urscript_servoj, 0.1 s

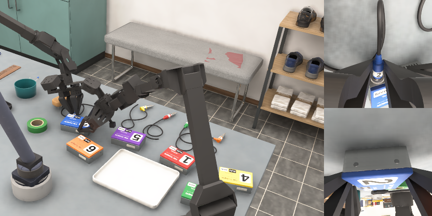R joints 55 34 93 62 37 -94, 285 48 23, -17 69 -70, -97 -22 2, 60. L joints 42 23 104 34 51 -152, 323 115 18, -21 -40 -89, 18 -91 37, 12. Camera -539 -584 748, 77 34 -53, 45 -89 9
servoj([0.9668, 0.5900, 1.6192, 1.0869, 0.6477, -1.6330]) # right
rq_move(25) # right
servoj([0.7295, 0.3985, 1.8218, 0.5979, 0.8928, -2.6469]) # left
rq_move(210) # left

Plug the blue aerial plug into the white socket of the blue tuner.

rq_move(64) # right
servoj([0.7329, 0.3891, 1.8407, 0.6140, 0.8761, -2.6497]) # left
rq_move(249) # left
